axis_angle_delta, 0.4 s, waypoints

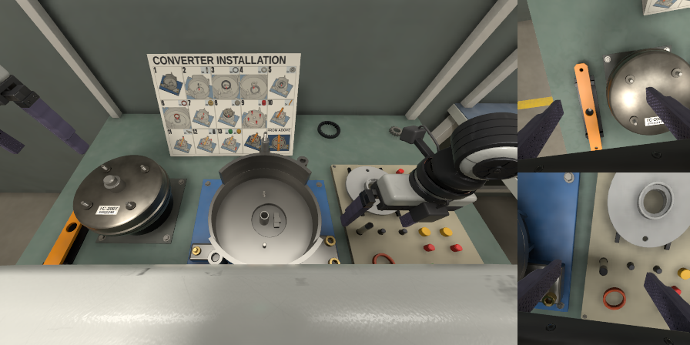R 284 -269 86, 0 0 -100, -1 -100 0, 128. L 399 435 213, 0 0 -100, -1 -100 0, 128. Base. Head 0 57. Camera 140 0 515, 54 0 -84, 0 -100 0

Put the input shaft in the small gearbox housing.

right position: -0.3 0.0 -2.9; gripper: 8.8
left position: 0.0 0.0 0.0
head: 0.1 0.0
